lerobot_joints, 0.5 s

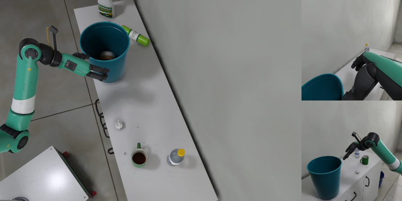R joints -26 17 119 -47 -101 96, 669 107 311, 66 13 -74, 18 -98 -2, 95, tips 22 0 153, 30 116 155, 6 116 155. Camera 434 -419 1161, 33 26 -91, 75 -65 9
{"j1.pos": -26.3, "j2.pos": 17.5, "j3.pos": 119.4, "j4.pos": -46.9, "j5.pos": -101.3, "j6.pos": 96.1, "grip.pos": 80, "thumb_x.pos": 21.7, "thumb_y.pos": -0.2, "thumb_z.pos": 153.4, "index_x.pos": 29.7, "index_y.pos": 115.7, "index_z.pos": 154.8, "middle_x.pos": 5.8, "middle_y.pos": 115.7, "middle_z.pos": 154.6}

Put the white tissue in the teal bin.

{"j1.pos": -25.1, "j2.pos": 4.7, "j3.pos": 120.3, "j4.pos": -52.7, "j5.pos": -100.4, "j6.pos": 113.8, "grip.pos": 80, "thumb_x.pos": 21.8, "thumb_y.pos": -0.2, "thumb_z.pos": 153.4, "index_x.pos": 29.7, "index_y.pos": 115.9, "index_z.pos": 154.8, "middle_x.pos": 5.9, "middle_y.pos": 116.2, "middle_z.pos": 154.5}
